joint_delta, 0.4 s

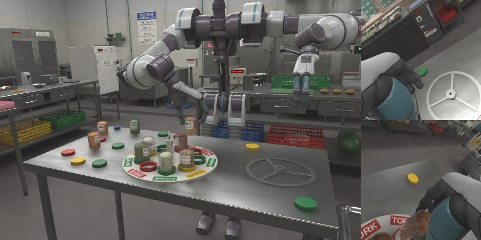R joints 69 25 -60 88 90 -83 -61, 634 38 154, 0 0 -100, -40 92 0, 45, tips 21 23 153, 31 88 155, 5 88 154. L joints 72 87 -69 123 57 -54 47, 578 441 246, 1 0 -100, -100 -1 -1, 75, tips 21 -10 153, 30 -106 155, 6 -106 155. Torso joints 539. Base. Camera 1666 423 445, -89 -37 -25, -38 92 -3

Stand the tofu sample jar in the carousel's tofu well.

R478474486456480519458486t503536491i498477493m500489496 L500501500501500501500501t499500500i500499500m500500500 B500500500
